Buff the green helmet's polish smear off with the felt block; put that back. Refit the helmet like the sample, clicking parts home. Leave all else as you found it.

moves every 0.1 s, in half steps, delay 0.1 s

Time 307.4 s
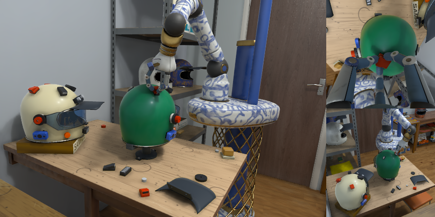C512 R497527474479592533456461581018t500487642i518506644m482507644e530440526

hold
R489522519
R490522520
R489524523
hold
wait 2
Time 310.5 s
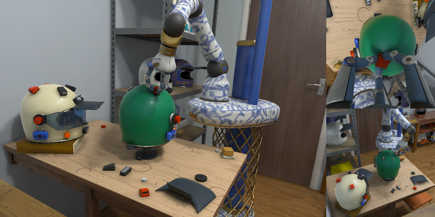C512 R497527474479592532456462581019t500485641i518504643m482505643e530439527

R486522518
R488520517
R491516513
R493512508
R495508504
R498504501
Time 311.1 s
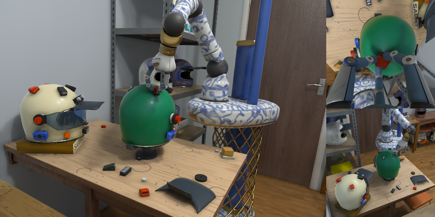C512 R497527474479592533456462581019t500485642i518504643m482505643e530440527

R498502501
R498502501
hold
R499502503
hold
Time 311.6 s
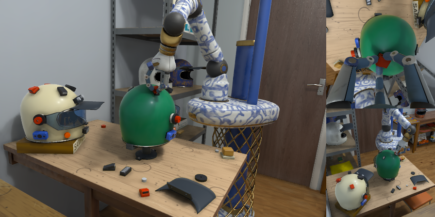C512 R497527474480592533456461581018t500487642i518505644m482506644e530440526

hold
Rt500517490i469488479m529486479
Rt500511494i475492486m523489486
R498500501t500506498i482496492m516493492
Rt500503499i485498494m512495494
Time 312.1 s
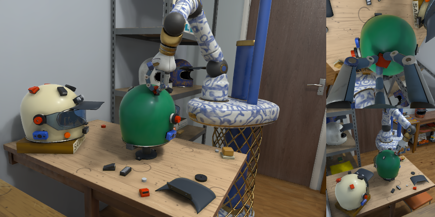C512 R497527474480592533456461581019t500486642i518505644m482506644e530440526

Rt500501500i489499496m510497496
Rt500499500i492501497m508499497
R500502500499500498500t500498501i494502499m506500498
R500500500490500494500t500497502i496503500m504501499
R502500499481500489500
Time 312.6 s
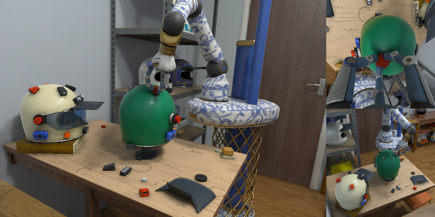C512 R497526474481593532455462581022t500484644i518507644m480507645e530440526

R503500501476500487500t500494503i501505503m500504502
R502500499476500487500t500495502m500504502
R502500499485500492500i501505502m501504502
Ri500504501
R501502502499500498500
